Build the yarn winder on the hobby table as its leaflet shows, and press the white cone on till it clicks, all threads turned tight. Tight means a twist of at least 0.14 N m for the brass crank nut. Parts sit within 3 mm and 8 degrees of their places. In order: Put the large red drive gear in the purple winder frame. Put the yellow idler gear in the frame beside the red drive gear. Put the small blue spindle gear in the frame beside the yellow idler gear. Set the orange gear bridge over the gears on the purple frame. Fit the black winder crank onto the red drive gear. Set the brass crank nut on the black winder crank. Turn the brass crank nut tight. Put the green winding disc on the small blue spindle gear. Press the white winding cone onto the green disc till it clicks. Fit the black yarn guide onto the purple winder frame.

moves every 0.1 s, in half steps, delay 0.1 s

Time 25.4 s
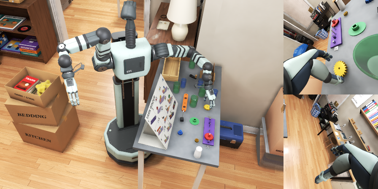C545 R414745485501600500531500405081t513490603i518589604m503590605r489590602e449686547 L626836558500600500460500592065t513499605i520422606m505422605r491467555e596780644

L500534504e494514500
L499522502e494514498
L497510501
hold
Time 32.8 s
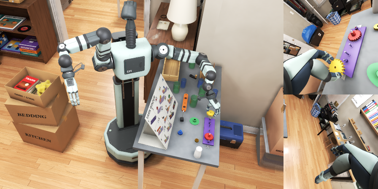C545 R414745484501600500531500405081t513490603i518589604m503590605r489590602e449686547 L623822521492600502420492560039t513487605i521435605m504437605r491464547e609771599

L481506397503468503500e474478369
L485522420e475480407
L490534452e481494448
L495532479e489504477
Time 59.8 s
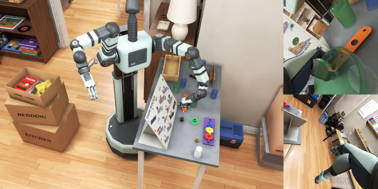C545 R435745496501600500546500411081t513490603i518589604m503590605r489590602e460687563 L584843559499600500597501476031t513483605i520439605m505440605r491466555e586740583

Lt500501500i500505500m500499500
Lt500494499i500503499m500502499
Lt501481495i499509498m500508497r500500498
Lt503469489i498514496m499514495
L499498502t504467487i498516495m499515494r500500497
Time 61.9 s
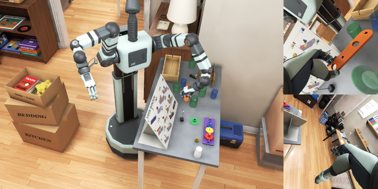C545 R435745496501600500546500411081t513490603i518589604m503590605r489590602e460687563 L584816559499600500597501475026t513480604i520441606m505441605r491465547e583719590

L486480480500478500500
L482470468500464500500
L484464458500452500500
L489462449498444499500
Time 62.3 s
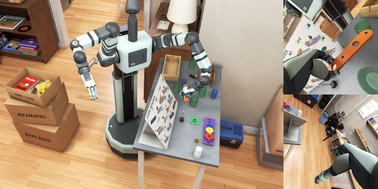C545 R435745496501600500546500411081t513490603i518589604m503590605r489590602e460687563 L581812554500600501600501494026t513480604i520441606m505441605r491465547e584716594

L496464447498442499500
L507466447500444500500
L516470446500444500500
L526474448498444499500
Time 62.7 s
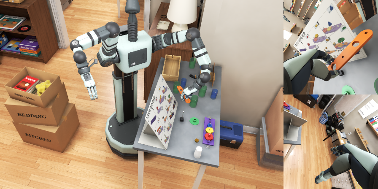C545 R435745496501600500546500411081t513490603i518589604m503590605r489590602e460687563 L581804542500600501594500535026t513480604i520441606m505441605r491465547e586713599

L533476450498444499500
L539480453498444499500
L544484456498444499500
L548488462500444500500
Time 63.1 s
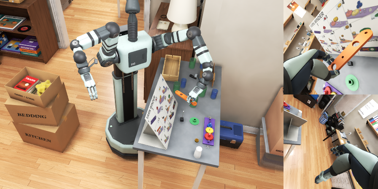C545 R435745496501600500546500411081t513490603i518589604m503590605r489590602e460687563 L589800531500600500571500570026t513480604i520441606m505441605r491465547e587713601

L549492467500448500500
L541496477498462499500
L526498486498478499500
L512498496500490500500
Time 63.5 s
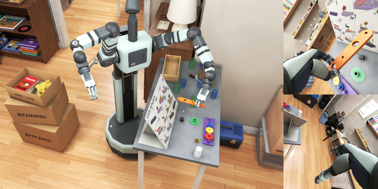C545 R435745496501600500546500411081t513490603i518589604m503590605r489590602e460687563 L598799524500600500545500589026t513480604i520441606m505441605r491465547e587714600

hold
hold
hold
hold
B502497504
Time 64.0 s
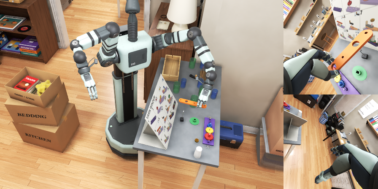C545 R435745496501600500546500411081t513490603i518589604m503590605r489590602e460687564 L599799524500600500543500590026t513480604i520441606m505441605r491465547e588714600

B508489514
B517478529
B525467543
B532459554
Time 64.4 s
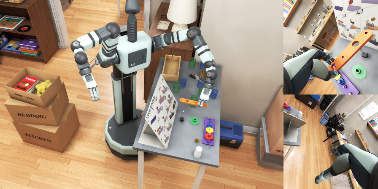C545 R440744488501600500551499414081t513490603i518589604m503590605r489590602e461687552 L602799525500600500538500593026t513480604i520441606m505441605r491465547e585715599

B537453561
B539452564
B537454562
Li497518493r500499499 B533459555
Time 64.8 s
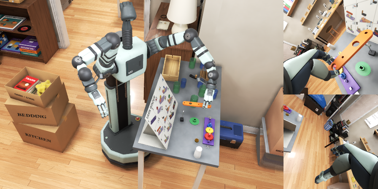C545 R455746457501600501566500424081t513490603i518589604m503590605r489590602e466687527 L608799523500600501521499598026t513480604i520441606m505441605r491465547e579714595

B526466545
B518477531
B509488516
hold
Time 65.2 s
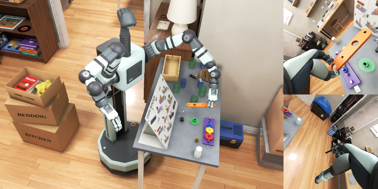C545 R469746440501600501574500433081t513490603i518589604m503590605r489590602e470687514 L614799524500600501509499600026t513480604i519441605m505442604r491464546e576714593

hold
hold
hold
hold
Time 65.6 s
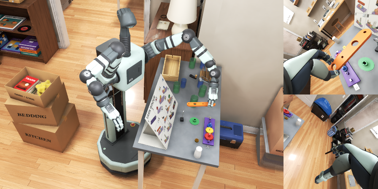C545 R469745442501600500574499433081t513490603i518589604m503590605r489590602e470687513 L614799525500600500509500600026t513480604i519441605m505442604r491464546e576714592

hold
hold
hold
hold
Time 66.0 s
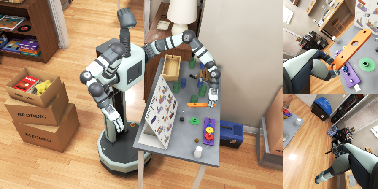C545 R470745441501600501574500433081t513490603i518589604m503590605r489590602e470687513 L614799524500600500509500600026t513480604i519441605m505442604r491464546e576714592

hold
L502510494500488500500
L506522489499472502500
L507528486499458504500
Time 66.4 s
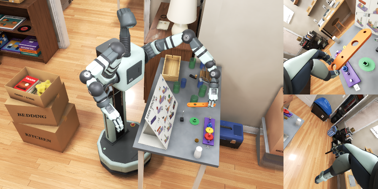C545 R470745441501600500574500433081t513490603i518589604m503590605r489590602e470687513 L614801524500600500503500600026t513480604i519441605m505442604r491464546e576715591

L510528485499448504500
L510528485499444504500
L510528485497444501500t503468487i499517495
L510528485497442501500
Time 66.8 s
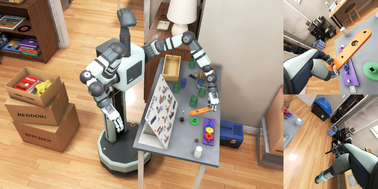C545 R470745441501600500574500433081t513490603i518589604m503590605r489590602e470687513 L617807520497600499466500594026t513480604i519441605m505442604r491464546e576716587

L510528485497442501500
L508528484497444503500
L508530484497444503500
L510530485496442500500
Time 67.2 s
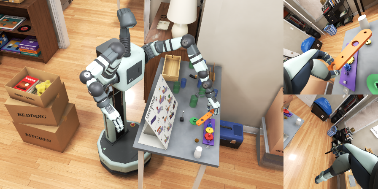C545 R470745441501600501574500433081t513490603i518589604m503590605r489590602e470687513 L619814516496600496431500572026t513480604i519441605m505442604r491464546e574719579

L508530484496442500500
L506530485496442500500
L503530486497446501500
L501530492498466499500
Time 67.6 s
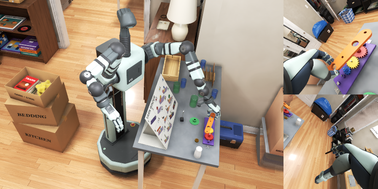C545 R470745441501600501574500433081t513490603i518589604m503590605r489590602e470687513 L621821513498600492407501537026t513480604i519441605m505442604r491464546e571726568

L500524496498486499500
L499514502
hold
hold
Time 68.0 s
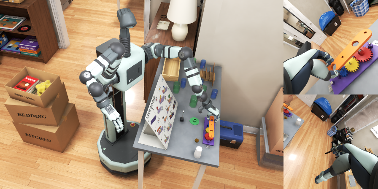C545 R470745441501600501574500433081t513490603i518589604m503590605r489590602e470687513 L621825512499600492404501526026t513480604i519441605m505442604r491464546e571729566

L499498502
L499500502
L497510503502502501500
L497522503504502501500
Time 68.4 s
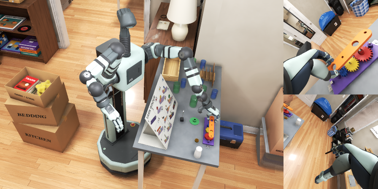C545 R469745441501600501574500433081t513490603i518589604m503590605r489590602e470687513 L621826512498600492404501527026t513480604i519441605m505442604r491464546e571730566

L497526503
L497522501t502468487
hold
L499502502
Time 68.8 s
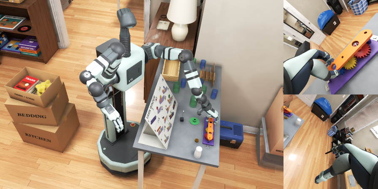C545 R470745441501600501574500433081t513490603i518589604m503590605r489590602e470687513 L621831512498600494404500527026t512480604i519441605m505442604r491464546e571733564

hold
L499498504
hold
L499498502500498500500
L499498502501494498500
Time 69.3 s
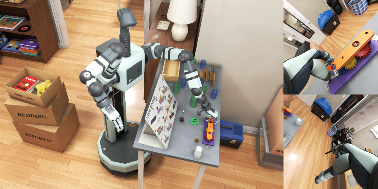C545 R470745441501600501574500433081t513490603i518589604m503590605r489590602e470687513 L621831512498600494404500527026t511480604i519441605m505441605r491464546e571733564

hold
hold
L499498502
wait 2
L499500502
L499502502499500502500
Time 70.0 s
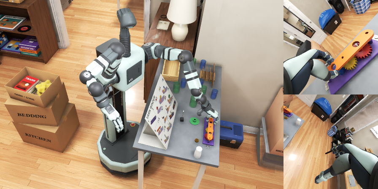C545 R470745441501600501574500433081t513490603i518589604m503590605r489590602e470687513 L621831512499600494403500525026t511480604i519441605m505441605r491464546e571733564

L499506502
L499508502
L497508501
L497506501
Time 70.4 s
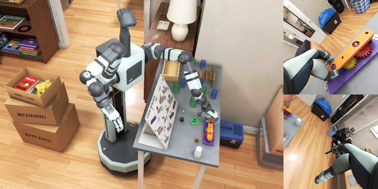C545 R470745441501600501574500433081t513490603i518589604m503590605r489590602e470687513 L621833512498600494403500525026t511480604i519441605m505441605r491464546e571735563

L499504502t505468487
hold
hold
hold
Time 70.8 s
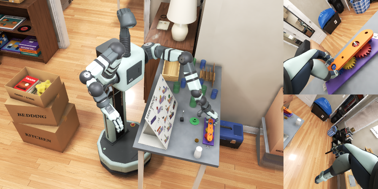C545 R470745441501600501574500433081t513490603i518589604m503590605r489590602e470687513 L621833512498600494403500525026t512480604i519441605m505442605r491464546e571735563

L499500504
L499502504501502498500
L499508504
L497514501
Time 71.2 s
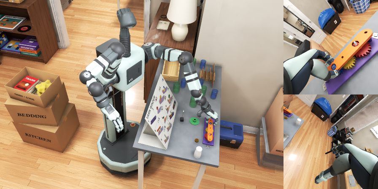C545 R470745441501600501574500433081t513490603i518589604m503590605r489590602e470687513 L621834512499600494403500526026t512480604i519441605m505442605r491464546e571736563

L499514502
L499508502
hold
hold
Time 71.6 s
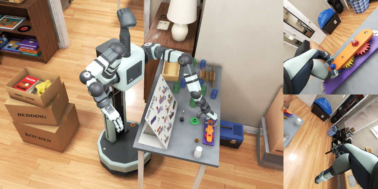C545 R470745441501600501574500433081t513490603i518589604m503590605r489590602e470687513 L621837512499600494403500526026t512480604i519441605m505441605r491464546e571738562

Lt503475492i499513496m500512496
L499498502t501491498i500505499m500504499
Lt500501500i500499500m500499500
hold
Li500499500m500499500
Lt500500499i500499500m500499500
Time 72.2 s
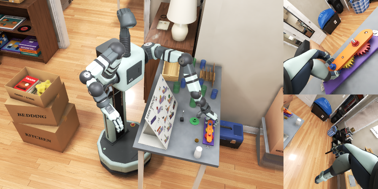C545 R470745441501600501574500433081t513490603i518589604m503590605r489590602e470687513 L621837512499600494403500526030t512482604i519440605m505440605r491464546e571738562

L499494504t500502500i500497500m500497500
L499488504t500507500i500493500m500493500r500501503
L499476502t500508500i500493500m500492500r500502505
L500462506t501505500i500496500m500495500r500502506
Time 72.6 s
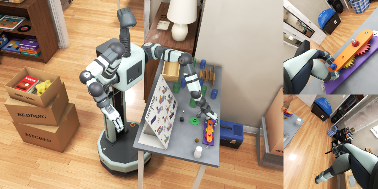C545 R470745441501600501574500433081t513490603i518589604m503590605r489590602e470687513 L621835512499600494403500526038t512486604i520435605m505435605r491464548e571736563

L497442531i500499500m500499500r500501505
L493430559500496500500r500501504
L490428590500486500500t500499500
L489438611502478501500r500500502
